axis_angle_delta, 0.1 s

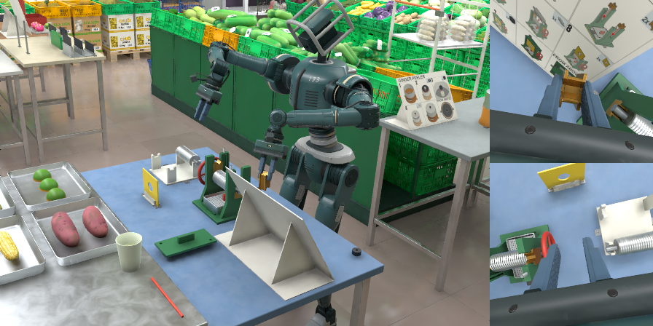R 562 -111 1166, 43 -3 -90, -5 -100 0, 31. L 548 299 1065, 38 19 -90, 44 -90 0, 25. Base. Camera 1632 1635 1861, -55 -74 -40, -81 59 3

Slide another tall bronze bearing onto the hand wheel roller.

right position: 0.0 0.0 0.0
left position: 0.8 -5.5 2.6; rotation: -0.03 -0.03 -1.00 12.0; gripper: 0.0
base: 0.0 0.0 0.0
